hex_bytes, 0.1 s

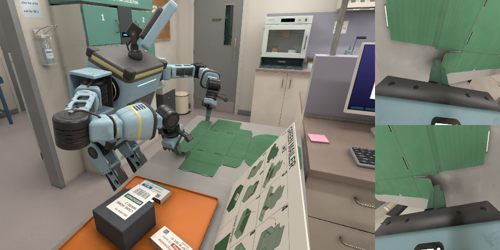R -43 483 828, 16 92 36, -37 39 -84, 0. L 111 483 1183, -17 92 -36, -36 -40 -84, 0. Base. Camera 506, 0 40 92, 100 1 0

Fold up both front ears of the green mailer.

8067B87E084D7FC804FFF8028417E979F808804FF9800800800
